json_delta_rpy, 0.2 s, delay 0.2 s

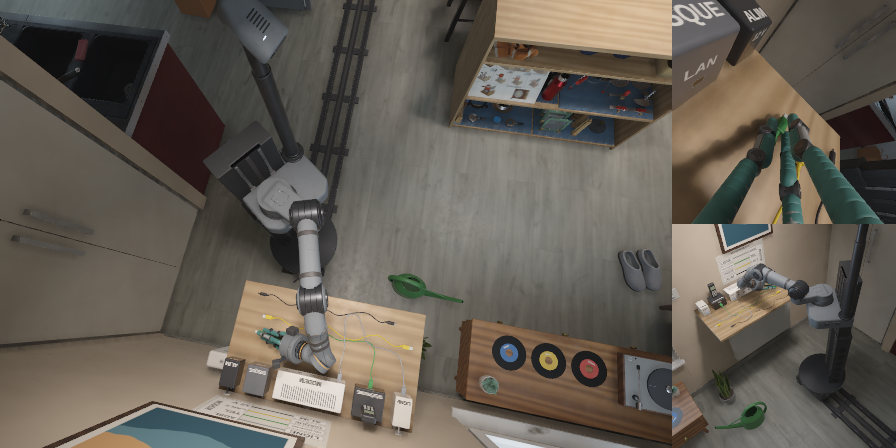R 386 -378 31, -72 -47 -51, -42 -28 86, 18. Base. Camera 567 -62 1368, -23 13 -96, 66 75 -6

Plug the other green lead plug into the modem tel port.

{"arm": {"position": {"x": 4.8, "y": 3.9, "z": 20.0}, "rotation": {"roll": -0.1, "pitch": 0.3, "yaw": 6.7}, "grip": 0.00}}
